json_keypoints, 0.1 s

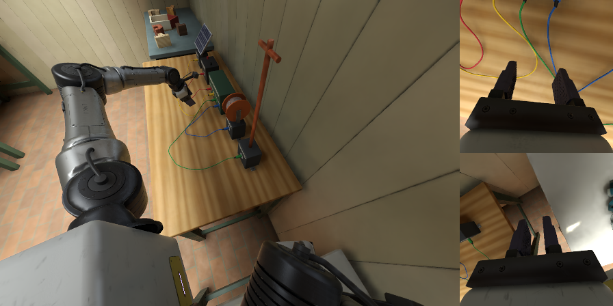R 296 -30 338, 43 -21 -88, -44 -90 0, 23. L 317 791 132, 40 9 -91, -14 -98 -16, 60. Base. Head 63 57. Camera 192 62 679, 25 48 -84, 89 -45 0
{"right": {"points": [244.4, -5.3, 443.1, 305.3, -10.7, 337.7, 286.5, -49.2, 337.5]}, "left": {"points": [269.3, 779.9, 241.7, 311.8, 752.1, 125.9, 322.8, 830.1, 138.7]}, "base": [0.0, 0.0, 0.000], "head": [1.099, 1.000]}

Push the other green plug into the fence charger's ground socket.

{"right": {"points": [244.4, -5.3, 442.9, 305.3, -10.7, 337.4, 286.5, -49.2, 337.3]}, "left": {"points": [265.8, 780.6, 242.2, 308.2, 750.7, 126.7, 319.5, 829.9, 138.7]}}
